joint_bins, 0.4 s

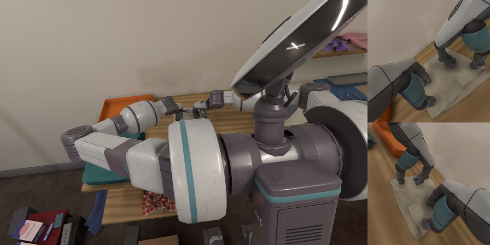R joints 93 31 -90 106 36 -61 58, 693 68 807, 2 0 -100, 88 48 2, 42, tips 21 26 153, 30 89 154, 6 89 154. L joints 86 57 -82 112 37 -55 56, 705 202 807, 2 -1 -100, -98 22 -2, 42, tips 21 -27 153, 30 -89 155, 6 -89 155. Torso joints 454. Base. Camera -178 213 1660, 71 -3 -71, -11 -99 -6

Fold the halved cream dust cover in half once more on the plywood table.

127 128 128 128 127 129 128 91 128 128 128 128 128 128 128 128 128 127 128 128 128 127 128 128 90 128 128 128 128 128 128 128 128 128 128 128 128 128
